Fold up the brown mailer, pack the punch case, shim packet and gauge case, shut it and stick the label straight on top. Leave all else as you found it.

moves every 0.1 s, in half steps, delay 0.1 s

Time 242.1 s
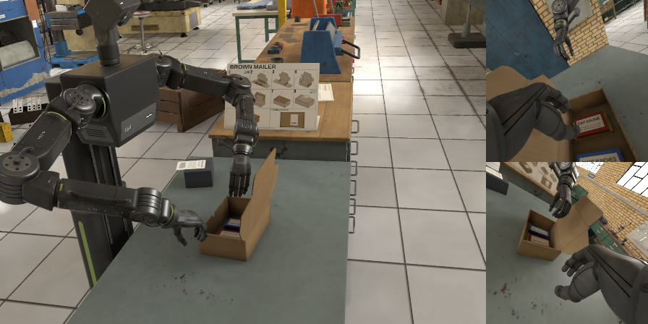C525 R455677518505599515580487558026t512520605i518559605m503559605r489559602l477561592e366612492 L482679587479597486500515599031t513482605i517440606m503439605r490439602l477438592e486627689

R538496503529528507500 L523488587489464527500t501489498i500506499m500503499
R536500504529528507500 L523492589489464527500t500498500i500501500m500501500
R536500504529528509500 L523494589490466525500i500498500
R535500506529528509500 L525496588488466524500
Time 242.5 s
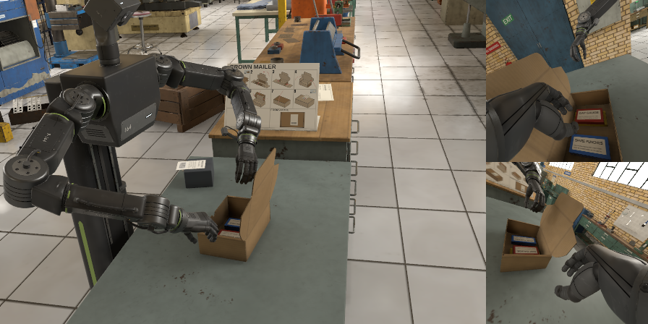C525 R462677519505594533589481541026t512520605i518559605m503559605r489559602l477561592e371615492 L486676602469591473476520595021t513476604i517444605m503442605r490441602l477439592e478624706

R535500508529528507500 L526498586488466524500t500502500i500498500m500499500
R535502508529526507500 L530500584487464526500
R535502508529528507500 L534500583489464527500
R535502508531528507500 L543500579489464527500
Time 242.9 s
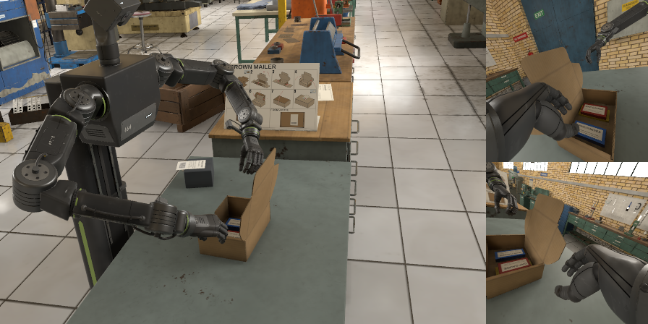C525 R469677521507587549596481521026t512520605i518559605m503559605r489559602l477561592e375619492 L491676616463583459453521586026t513480604i517441605m503441605r490441602l477439592e468620718

R535502510531528507500 L553502570490466525500
R533502510529528507500 L564504554488466524500
R532502512529528509500 L573506537488464524500
R532502512529528509500 L577506513488464524500
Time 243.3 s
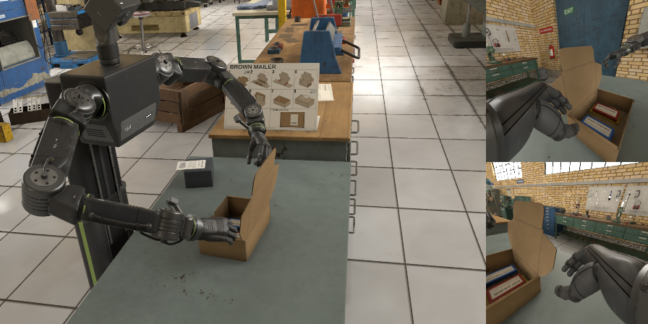C525 R476677523512577563599484501026t512520605i518559605m503559605r489559602l477561592e379622494 L500676629461574445433518572027t513480604i517441605m503441605r490441602l477439592e462618724

R532504512529528509500 L576508493490464525500
R531504511529528507500 L571508478490464525500
R527504511529528507500 L562508468490464525500e520536469
R521502510529528507500 L546506467488464524500
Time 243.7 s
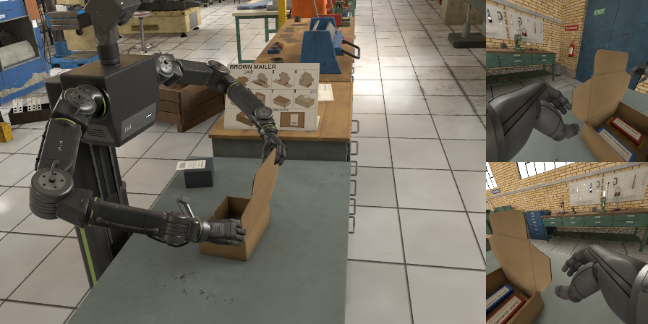C525 R482677525519566573598491482026t512520605i518559605m503559605r489559602l477561592e382625495 L514677629463564432417510555027t513480604i517441605m503441605r490441602l477439592e465623721

R515502507529526507500 L533504473488466522500
R507500505519518505500 L517502483491476517500
hold
hold
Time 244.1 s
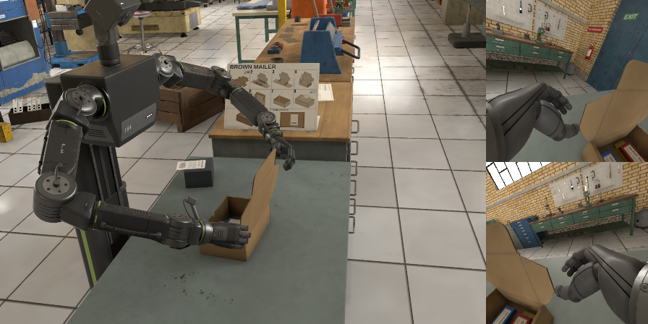C525 R486678526529554579594500467026t512520605i518559605m503559605r489559602l477561592e382628496 L522678624469554422407501537027t513480604i517441605m503441605r490441602l477439592e467627717

L498498500500498500500
hold
hold
R506498523 L492498478
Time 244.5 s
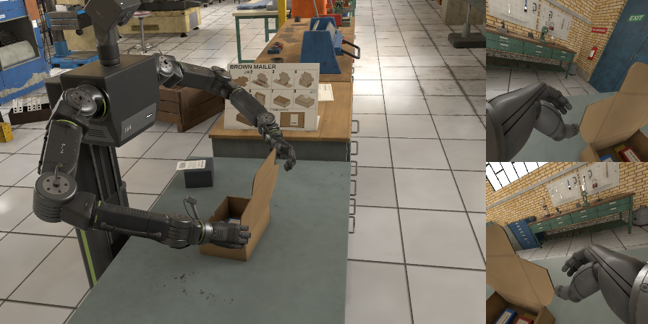C525 R486678527529553580594500465026t512520605i518559605m503559605r489559602l477561592e382628496 L522678623470553421406500535027t513480604i517441605m503441605r490441602l477439592e467627717

R515498545 L485500457
R520500560 L478500441
R520500558 L478500441
R513498543 L483498458
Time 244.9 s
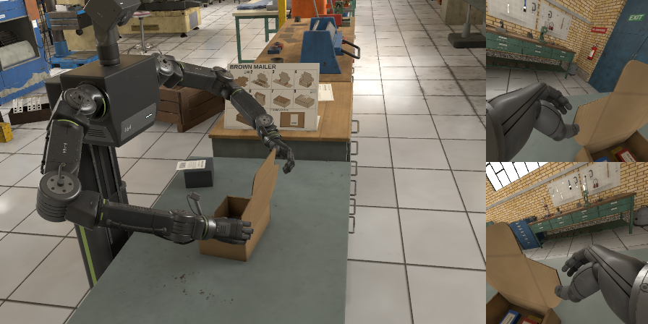C525 R488678533529553579594500465026t512520605i518559605m503559605r489559602l477561592e385628496 L520678617470553421406500535027t513480604i517441605m503441605r490441602l477439592e469627715

hold
hold
hold
hold
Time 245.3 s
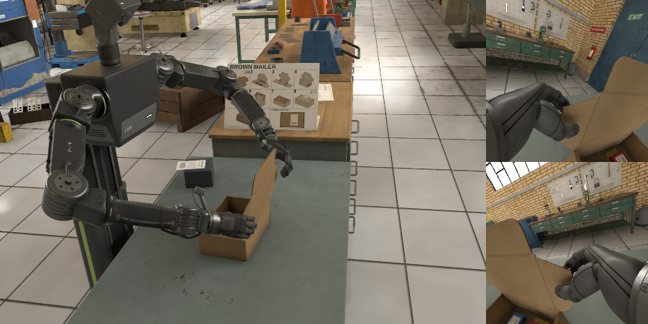C525 R490678538529553579594500465026t512520605i518559605m503559605r489559602l477561592e388627496 L518678612470553421406500535027t513480604i517441605m503441605r490441602l477439592e472626712

hold
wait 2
L498500498
hold
hold
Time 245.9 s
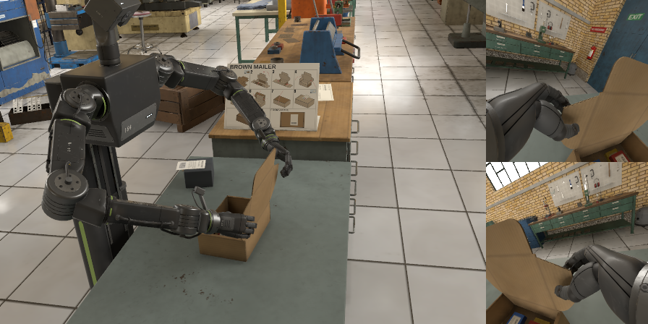C525 R490678538529553579594500466026t512520605i518559605m503559605r489559602l477561592e388627496 L518678612470553421406500535027t513480604i517441605m503441605r490441602l477439592e472626712

hold
Rt500503500i500497500m500497500r500496500l500498500 Lt500498500i500502500m500503500r500504500l500503500
Rt500505500i500495500m500495500r500494500l500495500 Lt500496500i500504500m500505500r500506500l500505500
Rt500505500i500495500m500495500r500494500 Lt500496500i500504500m500505500r500506500l500505500
Rt500505500i500495500m500495500r500494500l500495500 Lt500496500i500504500m500505500r500506500l500506500
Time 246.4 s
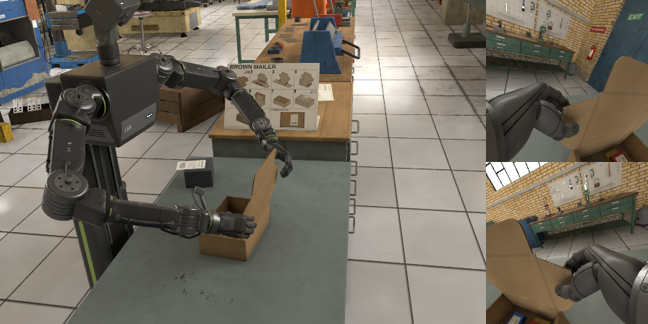C525 R490678538529553579594500466021t513523605i518556605m503556605r489556603l477559592e388627496 L518678611470553421406500535023t513478604i517443605m503443605r490444603l477442592e472626712

Rt500504500i500495500m500495500r500494500l500495500 Lt500497500i500504500m500505500r500506500l500506500
Rt500504500i500495500m500495500r500494500l500494500 Lt500497500i500504500m500505500r500506500l500506500
Rt500505500i500495500m500495500r500494500l500494500 Lt500497500i500505500m500505500r500506500l500506500
Rt500505500i500495500m500495500r500494499l500494500 Lt500496500i500505500m500505500r500506499l500506500
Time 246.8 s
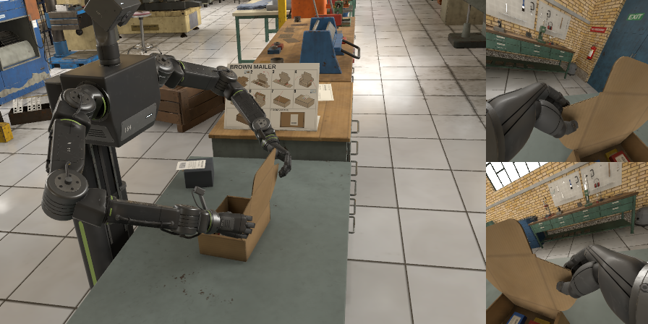C525 R490678538529553579594500466010t513528605i518550605m503550605r489548603l477552592e388627496 L518678611470553421406500535013t513474604i517448605m503449605r490451603l477449592e472626712

Rt500505500i500494500m500494500l500494500 Lt500496500i500505500m500505500r500505499l500505500
Rt500505500i500494500m500494500 Lt500496500i500505500m500505500
Rt500507498i499496499m500498499r501497500l500495500 Lt500496500i500505500m500504500
Rt502520491i499490495m501497497 Lt500496500i500505500
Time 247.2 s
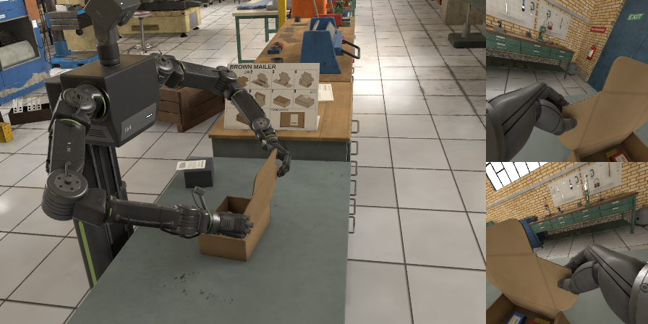C525 R490678538529553579594500465001t513532605i518546606m503544606r489543602l477545592e388627496 L518678611470553421406500535003t513470604i517454605m503455606r490457602l477455592e472626712

Rt504531482i498483491m501494495 Lt500495499i500503499m500502499r500502500l500503500
Rt505533479i499481489m501492495r501495498 Lt502481492i499510495m501505497r500504500l500504500
Rt504532480i498479489m500490495r501494497l500499500 Lt504470484i499517491m501509495
Rt504531481 Lt504467480i499518489m501510494r501504498
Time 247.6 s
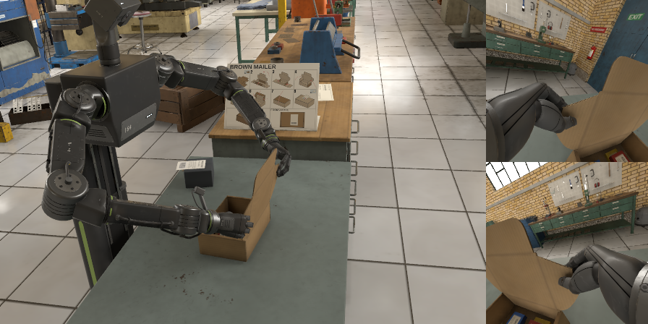C525 R490678538529553579594500466000t513535604i518545606m504544605r490542603l477542592e388627496 L518678612470553421406500535000t513468605i517456606m503457605r489459602l477458592e472626712

R498498502500502500500 Lt504468481i499520489m501511494r501506497
R496498501500506500500m502492496 L495498503500496500500
R491498503500512500500 L491496503500490500500
R486498508500522500500 L485496504500478500500
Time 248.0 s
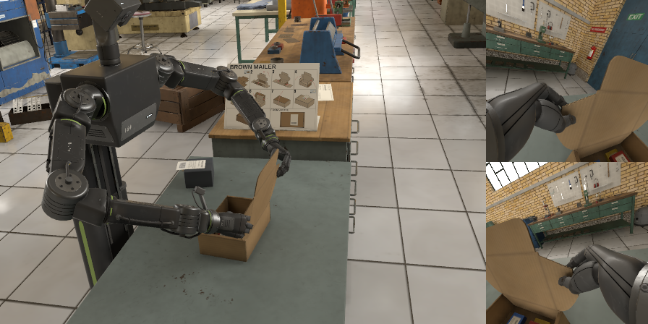C525 R490678538530553579593500464000t513535604i517546605m501543604r490541602l477541592e388626496 L518678611471553421406500534000t514466604i517456605m501458605r489461602l477460592e472626712

R480498511502532500500 L479496504500466500500
R477498514502540498500 L473498505500460500500
R475500516500544500500 L471500505500456500500
R477500518500544500500 L471500501500456500500
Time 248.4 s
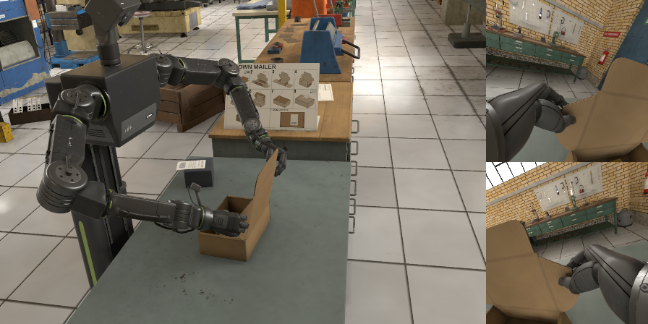C525 R488677539544552573586500449000t513535604i517545605m502543605r490541602l477541592e389620494 L516678612485553417402501518000t514466604i518456605m501459605r489461602l477460592e475618712

R477502518500544502500 L472500499500456502500
R480502521502544502500 L470502495500456502500
R482504523502544502500 L471502493502456502500
R483504526502542502500t503531481r501494497 L471504489502456502500t503468481i498519490r503507497
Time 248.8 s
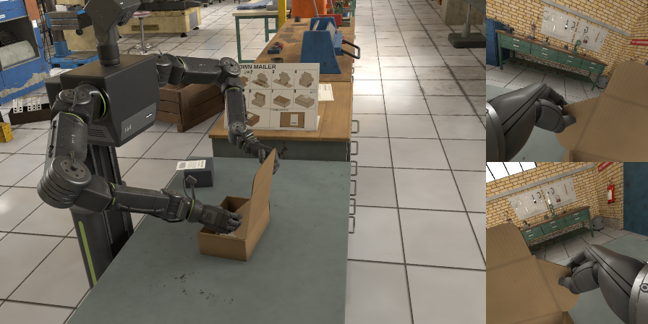C525 R485677541562553558569499427000t513535604i517545605m502543605r490542602l477541592e391618494 L512677612508553416400501491000t514466604i518457605m501458605r488460602l477460592e476618711

R485506526502542500500e543530520 L472504487500458502500
R489506527502542500500e547536524 L474504483500458502500
R491506529502538500500e542544528 L475506481500462502500e510554451
R493506527502526502500e526544525 L477506480500474502500e503550462
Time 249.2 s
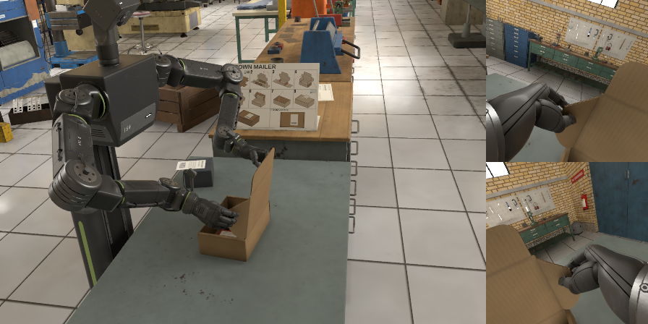C525 R483677544575552540548499412000t513535604i517545605m502543605r490542602l477541592e397622496 L508677612530554421406501465000t514466604i518457605m501458605r490460603l477460592e479623705

R496508526e513536518 L481506480e496540475
L489506484
Lt501468481r500505497
hold
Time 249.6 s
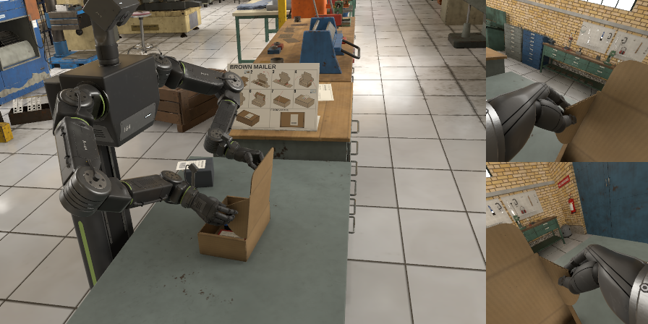C525 R482677548579553531537499407000t514535604i517545605m502543604r490540601l477541592e400628499 L505677610538554425411501455000t515467604i518456605m502459604r491461602l477460592e479630700

Rt501531482r501496498
hold
Rt500524487i499484492m502494497r500497498 Lt500475487i498515492m502507496r501503498
R502506498t500509497i500494498m501498499r500499500 L502506498t499491497i499505498m501502499r500501500
R501506492502496500500t500499500i500501500m499500500r500501500l500501500 L506506503t500501500i500499500m500499500r500499500l500499500e492504509
R505506485500486500500m499501500r500502500l500502500 L513506506500510500500t500501500m500498500r500498500l500498500
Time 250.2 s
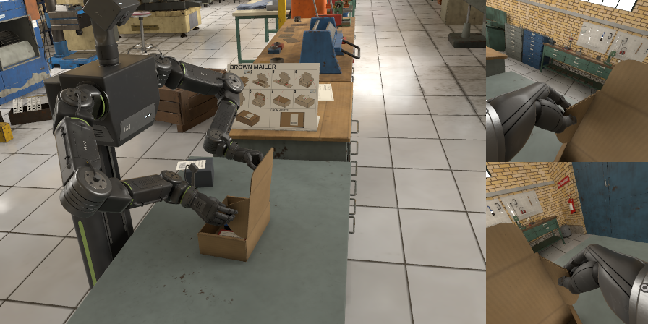C525 R482677548579553532537500407000t514534604i518546606m503543604r490540602l477541592e400628499 L505677610538554425411501455000t515468604i518456605m502459604r489461602l477460592e478630701

R507504481500476500500t499499500i499502500m499502500r500502500l500503500 L517504509500522500500t500501500i500498500m499498500r500498500l500497500
R508500479500466500500t499499500i499502500m500503500r500502500l500503500 L518500511498534500500t500501500i500497500m499498500r500498500l500497500
R502498476500460500500t499495500i500506500m500507500r500504499l500506500 L518498515498540500500t499505500i500494500m499493500r499491501l499494500
R499498471500458500500t499488500i500510500m500512501r500513500l500513500 L517498521500542500500t499511500i500489500m500488501r499482501l500485500
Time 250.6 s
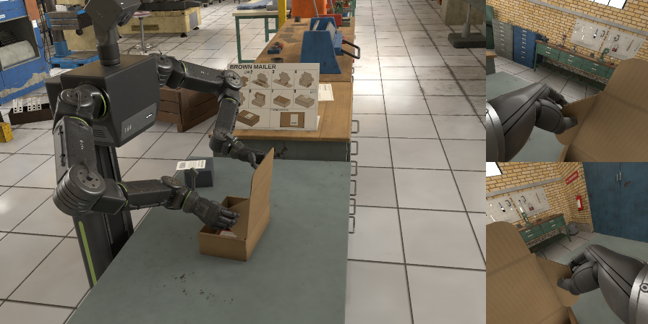C525 R484678545574553541548500412002t514532604i517548606m502546604r490543602l477544592e396625497 L508678611530554421406500465002t515470604i518454605m501456604r489459602l477457592e477627705

R496498467500458500500t499484500i500514500m501515501r500521500l499518500 L518496527500542500500t499515500i500485500m501484501r500481500l500483500
R493498460500460500500t500482500i500517500m501516501r500520501l500520500 L518498536500540500500t499517500i500483500m500482501r501482499l500479500
R489498456500462500500t500482500i500518500m501517500r500518501l498521499 L521498540500538500500t499518500i500482500m502481500r501484500l498480500
R492498454500462500500t500485500i500514500m501515500r500514500l500516498 L525498541500538500500t499515500i500485500m502484500r501487500l500486499
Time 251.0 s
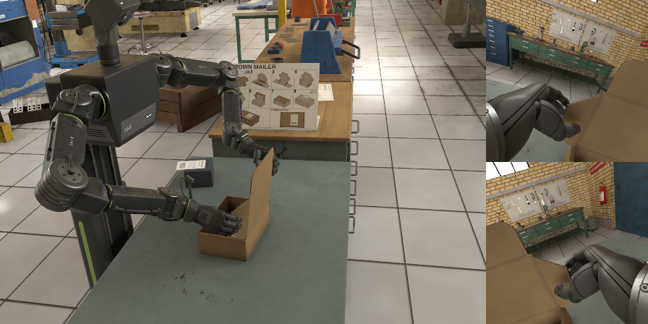C525 R483678540562553558569500427032t513517605i517562606m502561606r489562602l477562592e388619493 L511678615509553416401500489032t513484605i518438605m501440605r489439602l477439592e473620714

R496498455500462500500r500510500 L528498539500538500500t500509500r501489500l501493499
R503498460500464500500 L529498529500536500500l502497499
R512500468500468502500 L528498515500532500500r500497500l501497499
R515504470498472502500 L529500509502530500500l500498499e469564501
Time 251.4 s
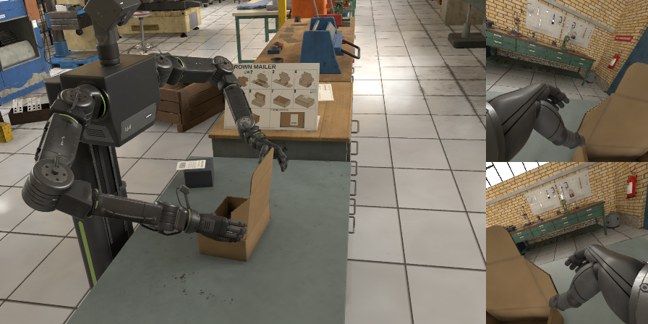C525 R483677533547552571584500445061t513502605i517576606m503576606r489577602l477578591e381619493 L515677621490553416401501512061t513498605i518424605m503424605r490424602l477424591e469618719

R521504471498470502500e494588534 L534504506502532500500e466590488
R526502476500464500500e518578536 L536504502502534500500e478590472
R526500488502464498500 L530500493498534500500
R526500502502468498500 L519500483498532500500
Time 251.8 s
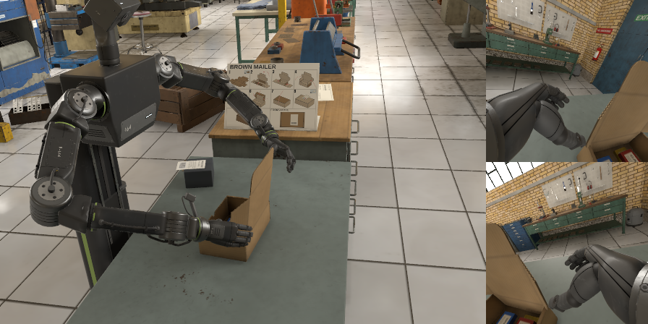C525 R486678528531554579593501463062t513502605i517576606m503576605r489577602l477578591e380633498 L520678622472554420405500532062t513498605i518423605m503424605r490423602l478424591e464630717

R522502512500470498500 L510502477498530500500
R520502514500472498500 L506502477500528500500
R512500510 L503500484500520500500
hold
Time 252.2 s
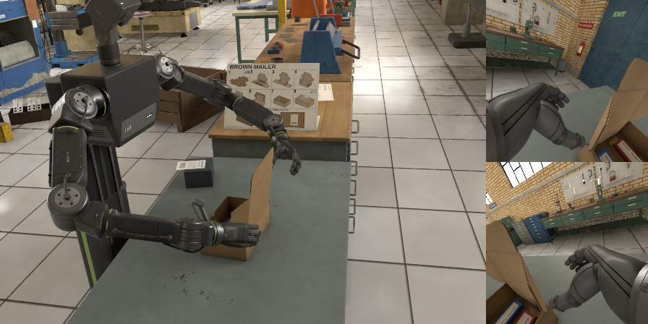C525 R490679529515552584598500482062t513502605i517576606m503576605r489577602l477578591e388639502 L523679618457553427413500550062t513498605i518423605m503424605r490423602l478425591e467638710

R499498504498498500500 L498498498500502498500
hold
hold
R492500513 L487500494
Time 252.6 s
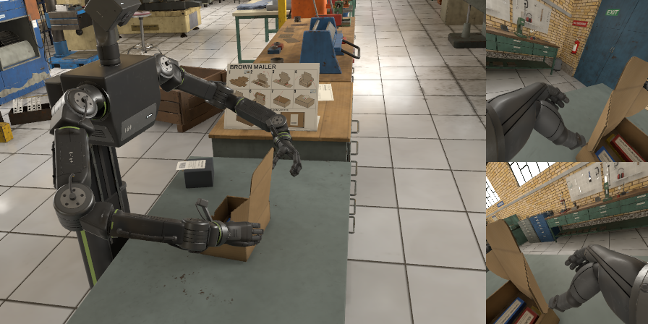C525 R491679530512553584599500486062t513502605i517576606m503576605r489577602l477578591e390639502 L523679617455553429416500554062t513498605i518423605m503424605r490423602l478425591e468639708

R487500526 L480500488
R493500531 L481500480
R503498529 L486498477
R504498525 L485498479
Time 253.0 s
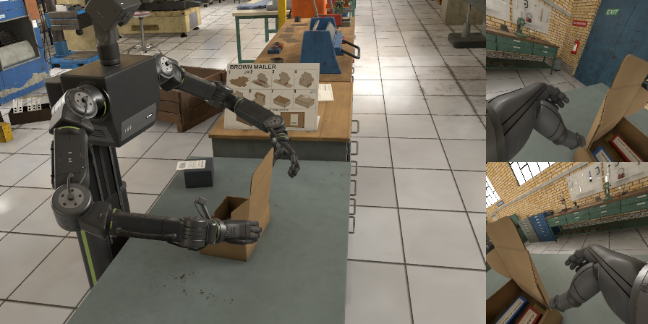C525 R489679533512553584599500486062t513502605i517576606m503576605r489577602l477578591e389639502 L521679616455554429416500554062t513498605i518423605m503424605r490423602l478425591e468639708

R498498526 L480498484
R489500529 L472498485
R486500532t500502500 L464500484t500498500
R488500536 L463500479t500497500
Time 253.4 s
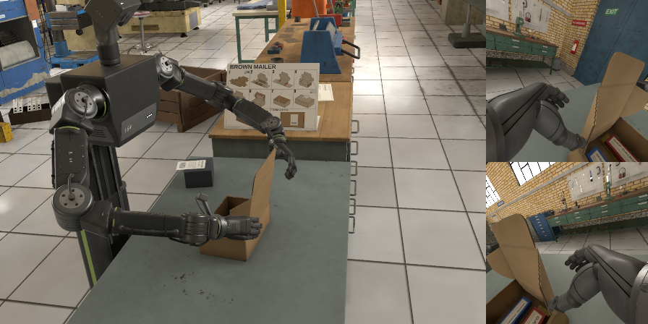C525 R490679538512553584599500486063t513500604i517576606m503576605r489577602l477578591e389639502 L518679612455554429416500554064t513500604i518423605m503424605r490423602l478425591e468639708

R494498537500500500500t500503500 L466500474t500496500
R498500544 L467500466
R502500549t500504501 L468500460t499495500
R503500539t500505501 L477500468t499494501
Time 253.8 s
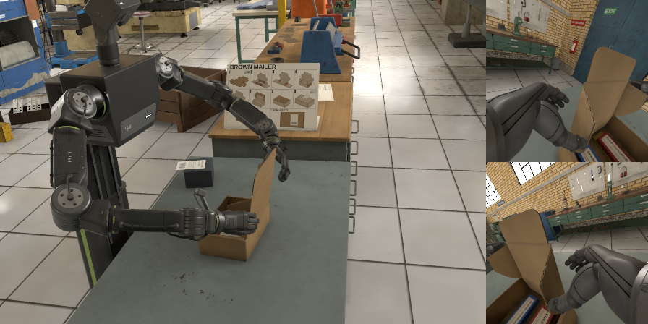C525 R488679545512553584599500486064t512500604i517576606m503576605r489577602l477578591e389639502 L511679607455554429416500554065t513501604i518423605m503424605r490423602l478425591e468638708

Lt499493501
Rt500505500
Lt500494500
hold
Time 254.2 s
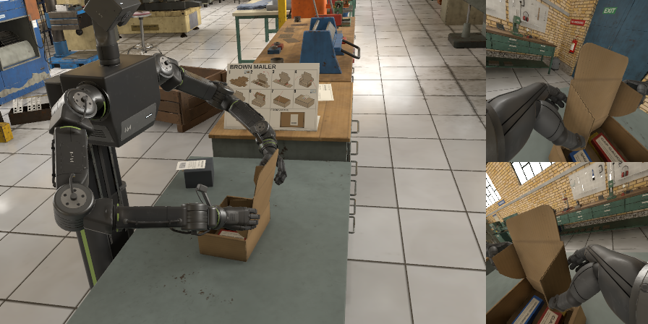C525 R489679549512553584599500486061t513503605i517576606m503576605r489577602l477578591e389639502 L509679604455553429416500554062t512498605i518423605m503424605r490423602l478424591e468638708

hold
R509500516t500501500m500497500r500498500l500494501 L496500479t500498500i499503500m500503500r500502500l499503500
R519500532i501502500m500495500r500495500l500491501 L495500461t500499500i499505500m500505500r500505500l499505500e521500475
R528500539t499500500 L496500451t500500501
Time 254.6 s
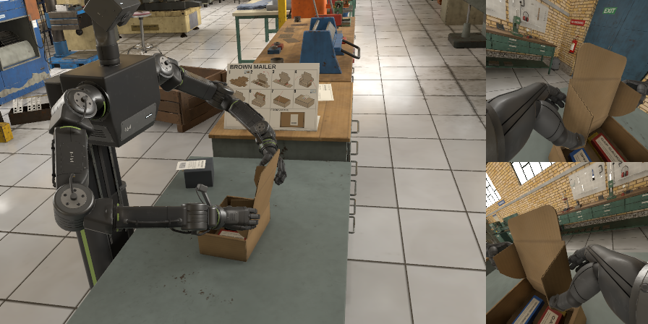C525 R489679550512553584599500486060t513503604i517577606m503576606r489577602l477576591e390639502 L509679603455554429416500554061t513497604i518424605m503424605r490423602l477425592e469639707

R530500538t500501500m500495500r500495500l500494500e539496509 L498500453t500499500i500499500m500505500r500505500
R529498529t500501500i500502500m500495500r500495500l500494500e537496508 L501498458m500505500r500505500l500503500
R524498524m500495499r500495500l500494500 L504498464t501500500m500505500r500505500l500506500
R519498518m500495500r500495500l500494500 L504498474t500501500m500505500r500505500
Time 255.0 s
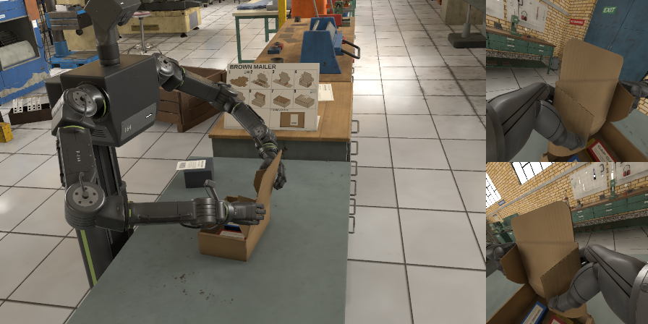C525 R495679556512553584599500486059t512502604i518579606m503569606r489570602l477566592e396639504 L509679595455553429416500554058t512499604i517426605m503431605r490430602l477430592e473639702

R514498513i500501500m500495500r500495500l500495500 L501498482m500505500r500505500l500504500
R508498510i500501499m500495500r500495500l500495500 L500498488m500505500r500505500l500505500
R505500507i500501500m500495500r500495500l500495500 L499498492m500505500r500505500l500505500
R503500505i500501500m500495500r500495500l500495500 L499500492m500505500r500505500l500505500
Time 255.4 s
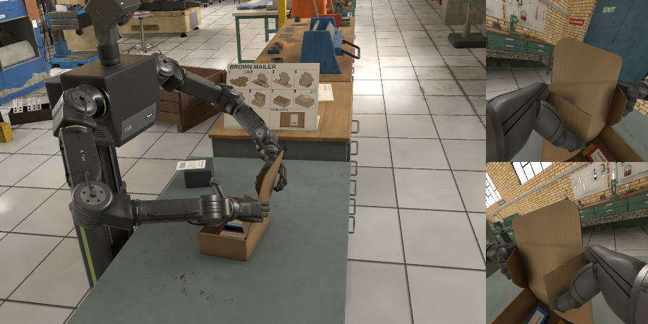C525 R498679558512553584599500486057t511502604i518580606m503563605r490564602l477559592e399640505 L510679591455553429416500554057t511501604i517425605m503437605r490436602l477437592e474639698

R503500505m500495500r500495500l500495500 Lm500505500r500505500l500505500
R503498507m500495500r500495500l500495500 L499500494m500505500r500505500l500505500
R503498507m500495500r500494500l500495500 L499498494m500505500r500505500l500505500
Ri500501500m500495500r500494500l500495500 Lm500505500r500505500l500505500
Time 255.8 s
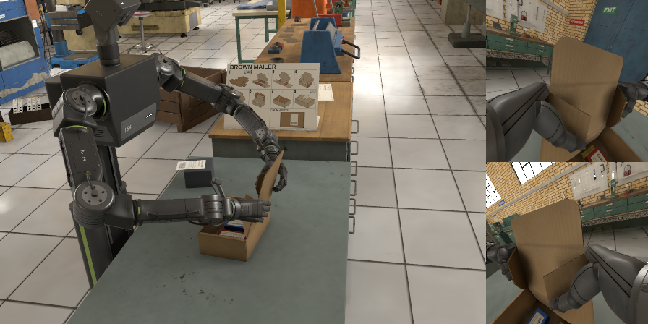C525 R499679559512553584599500486055t511502604i518581606m503557605r490558602l477553592e400640506 L510679590455553428415500553055t511501604i517425605m503443605r490442602l477443592e475640698

Rm500495500r500494500l500495500 L497498495m500506500r500506500l500505500
R501498504m500495500r500494500l500495500 Lm500506500r500506500l500505500
Rt501505500i500499500m500500499r500507500l499505501 L497500495m500506500r500506500l500505500
Rt502510501i500497501m500499499r500512500l500517500 Lt502494501i500502500m500501499r500493500l500491500
